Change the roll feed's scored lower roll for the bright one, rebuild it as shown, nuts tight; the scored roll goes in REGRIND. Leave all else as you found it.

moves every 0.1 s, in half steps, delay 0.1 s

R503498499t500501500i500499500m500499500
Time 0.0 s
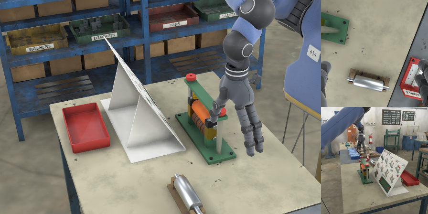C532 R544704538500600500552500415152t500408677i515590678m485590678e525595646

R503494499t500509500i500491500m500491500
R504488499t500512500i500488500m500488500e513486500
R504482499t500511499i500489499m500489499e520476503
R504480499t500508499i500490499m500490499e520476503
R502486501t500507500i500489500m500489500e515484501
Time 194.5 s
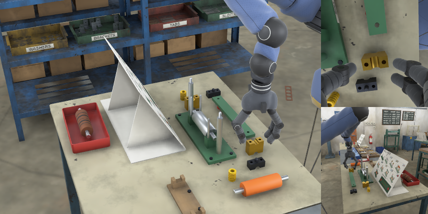C532 R569743581499600500599501513065t500456676i515543678m485543678e526612670

R502520498e495512493
R504508501
hold
hold
hold
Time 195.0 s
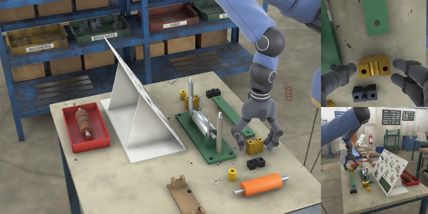C532 R569747581499600500599501513065t500456676i515543678m485543678e525613669

Rt500508500i500492500m500492500
Rt500512500i500488500m500488500
Rt500512500i500488500m500489500
Rt500512500i500488500m500489500
Rt500499500i500501500m500489500
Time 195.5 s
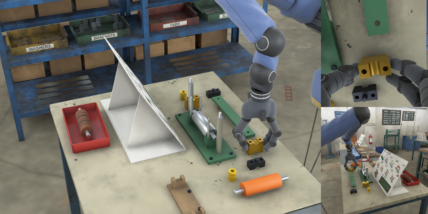C532 R569747581499600500599501513043t500466677i515534679m485529678e526613669

R502498498t500504499i500496499m500499500
Rt500509497i500492498m500499499
Rt500514496i500488497m500498498
R502490498
R502478498t500514497i500486497m500495499
R502454500t500512497
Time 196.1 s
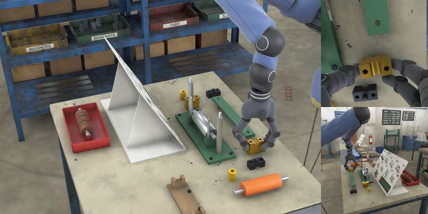C532 R569746581499600500599501513039t500468676i515536679m485524676e526612669

R502426500i500484496
R498402500i500483496e529448537
R491394502e534444542
R485392503e533448546
R479394503e531454546
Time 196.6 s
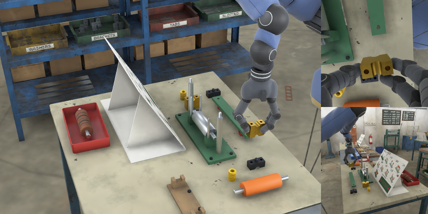C532 R567724581499600500599501513037t500469676i515536679m485521676e533599680

R468398505e531458544
R457402507e529464543
R447410509502502500500e526470539
R438420511e527470535
R429442513e537460529
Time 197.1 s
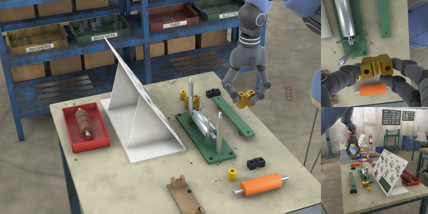C532 R553697584500600500599500512037t500469676i515536679m485521676e541588692

R425472514e527470518
R430504511e502498509
R441534509e481522504
R460558505e472532498
R481574502e465538490
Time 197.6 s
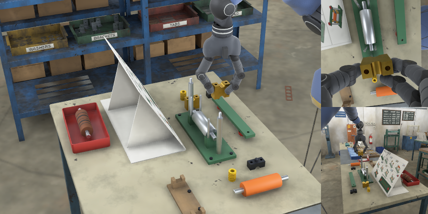C532 R536699587500600500599500512037t500469676i515536679m485521676e541589695

R498568500e461546491
R504548501e466544496
R504524501
R502506498
hold
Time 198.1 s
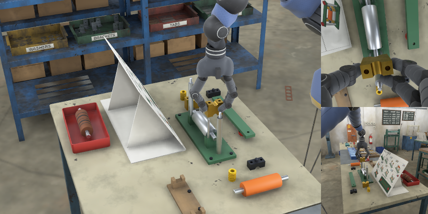C532 R534713587499600501599501512037t500469676i515536679m485521676e535596693

hold
hold
R504502501500502500500
R504508501500502498500
R504510499
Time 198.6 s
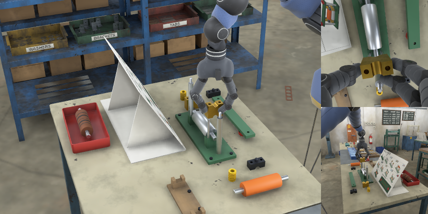C532 R534715587500600501599500511037t500469676i515536679m485521676e534597693

R502508498
R502506498
R502504500
hold
R504498499
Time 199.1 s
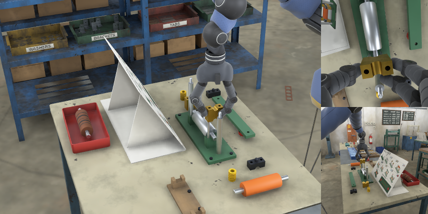C532 R534717587500600501599500511037t500469676i515536679m485521676e533599693

R504496499
R502496498502500500500
hold
Rt500510497i500482495
R504506501
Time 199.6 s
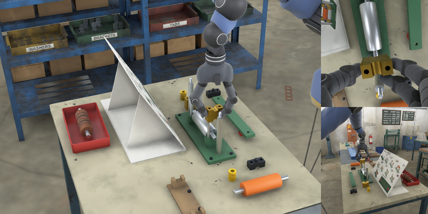C532 R534718587500600501599500511037t500469676i515536679m485521676e533599692

R504518501
R502532498
R502542498e483524492
R502546498e481526492
R504544501e481528492
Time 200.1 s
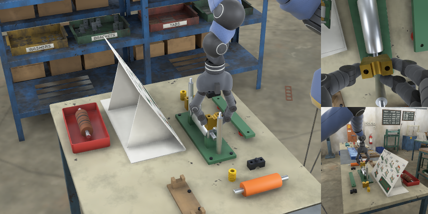C532 R534730587500600501599500511038t500468676i515536679m485521676e529604690

R504534501e485522495
R504524499e488518497
R502510498e492512498
Re498506502
hold
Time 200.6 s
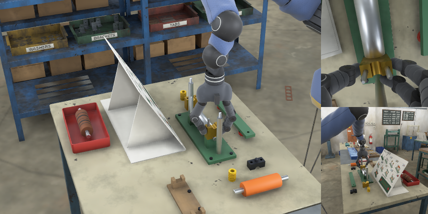C532 R534735587500600501599500511038t500468676i515535679m485521676e527607688

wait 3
R502498498t500505499i500491498
Rt500499500i500499500
Rt500499500i500502500m500502500
Rt500498500i500503500m500503500
Rt500497500i500504500m500505500
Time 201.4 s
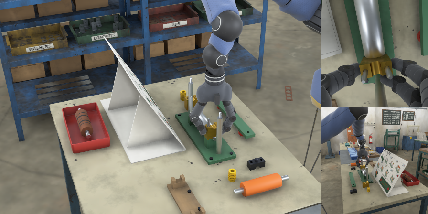C532 R534735587500600501599500511042t500466677i515538679m485522676e527607688

Rt500492500i500507500m500513501
R504496501t500492500m500516502
Ri500501500m500514502
Ri500499499
Rm500504500
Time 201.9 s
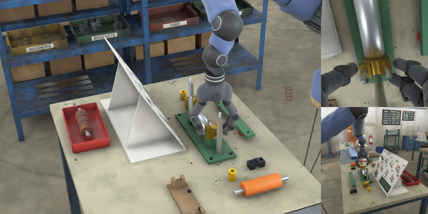C532 R534735587500600501599500511061t500458677i515542678m485541678e527607688

Rm500502500
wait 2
R502484498t500498500i500501500m500502500
R502466498
R502436498e519468517
R504414501e528456521
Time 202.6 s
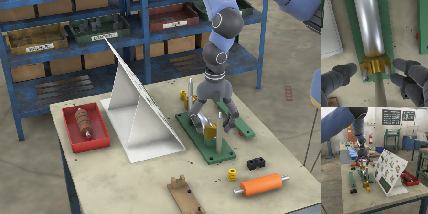C532 R534730587500600501599500511064t500456677i515542678m485542678e530603690

R504398501e532454522
R502396498e533456518
R502410498e530462513
R501432504e524470514
R496454528502496500500
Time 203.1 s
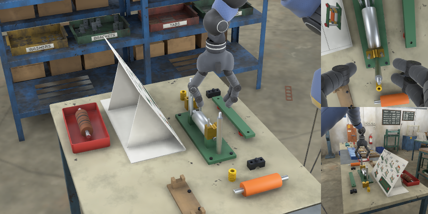C532 R535704587500600501599500511064t500456677i515543678m485543678e539592695

R492470556500492500500
R485486583500488500500
R482496600500486500500e510510594
R483500603500486500500e513514597
R483502603502488500500e513520595
